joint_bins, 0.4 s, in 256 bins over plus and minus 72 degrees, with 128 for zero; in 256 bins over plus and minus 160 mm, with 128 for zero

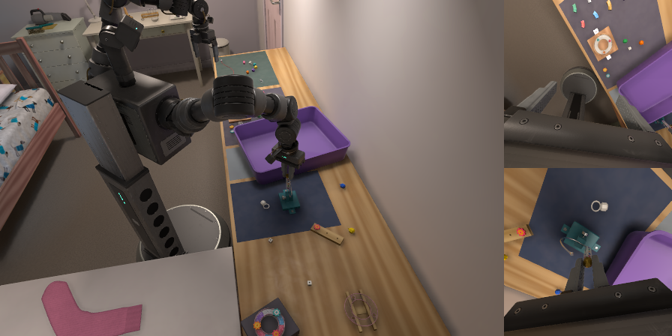R joints 23 129 -53 126 -50 16 107, 199 -607 130, 0 0 -100, 1 100 0, 16. L joints 156 -9 -135 89 -26 65 -159, 457 -17 368, 0 0 -100, 0 -100 0, 110. Torso joints 634. Base. Camera -482 -1016 926, 55 47 -69, 59 -81 -8

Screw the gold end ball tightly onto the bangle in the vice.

129 128 128 128 127 128 148 0 128 128 128 128 128 128 128 255 128 128 128 128
